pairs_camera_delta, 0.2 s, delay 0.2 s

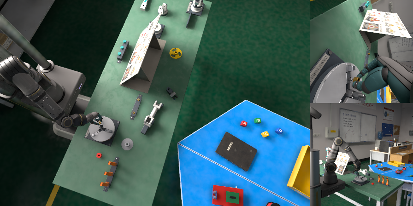R -320 111 1163, 32 56 77, 66 -71 24, 3, tips 13 28 105, 13 50 106, 6 37 57. Base. Camera 1212, 0 -32 -95

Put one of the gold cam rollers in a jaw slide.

position x=+1 y=+0 z=+4 rotation rx=+0.4 ry=+0.4 rz=-0.2 grip=-3 thumb thumb_x=+1 thumb_y=+6 thumb_z=-1 index index_x=+1 index_y=-6 index_z=-1 middle middle_x=+0 middle_y=+0 middle_z=+0 | base forward=+0 left=+0 turn_left=+0.0
